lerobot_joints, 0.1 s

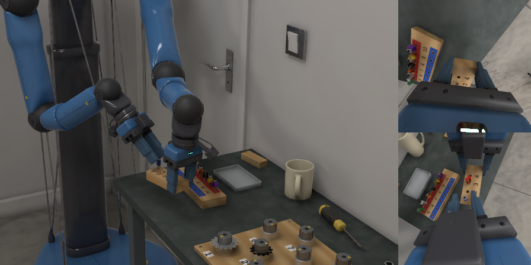R joints -24 5 119 7 -80 -7, 534 9 921, 58 38 -72, 54 -84 0, 30. L joints -17 48 52 4 -106 -147, 637 29 875, -13 -4 -99, 26 -97 0, 49. Torso joints 631. Camera 2046 -680 1671, -81 44 -38, 47 88 1
{"right_j1.pos": -23.6, "right_j2.pos": 4.9, "right_j3.pos": 118.6, "right_j4.pos": 6.5, "right_j5.pos": -79.9, "right_j6.pos": -7.5, "right_grip.pos": 32, "left_j1.pos": -16.9, "left_j2.pos": 47.7, "left_j3.pos": 52.1, "left_j4.pos": 4.5, "left_j5.pos": -106.3, "left_j6.pos": -147.2, "left_grip.pos": 52, "t1.pos": 631.3}

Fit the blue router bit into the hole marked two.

{"right_j1.pos": -23.6, "right_j2.pos": 4.7, "right_j3.pos": 118.6, "right_j4.pos": 6.6, "right_j5.pos": -79.7, "right_j6.pos": -7.5, "right_grip.pos": 32, "left_j1.pos": -16.9, "left_j2.pos": 47.9, "left_j3.pos": 52.5, "left_j4.pos": 4.6, "left_j5.pos": -107.1, "left_j6.pos": -147.1, "left_grip.pos": 42, "t1.pos": 631.3}
